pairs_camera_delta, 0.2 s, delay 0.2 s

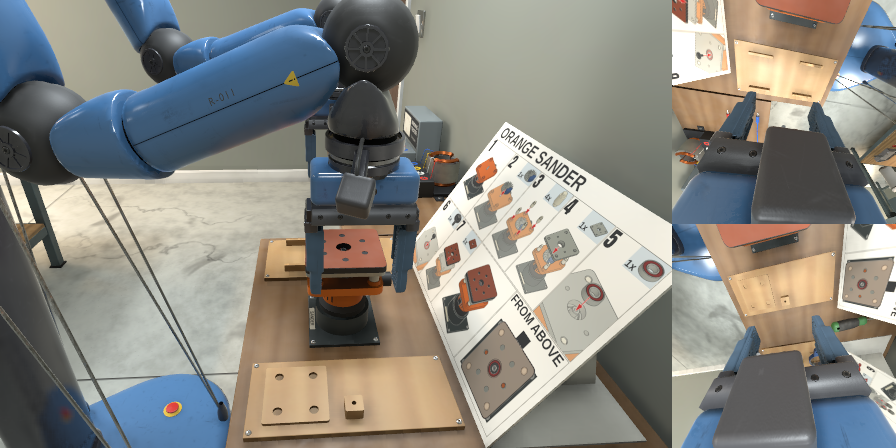R 23 54 437, -2 88 48, 100 -1 6, 76. L 2 -94 709, -1 88 48, -100 2 -6, 76. Base. Camera 443, 2 -88 -47

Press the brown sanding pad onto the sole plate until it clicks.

done
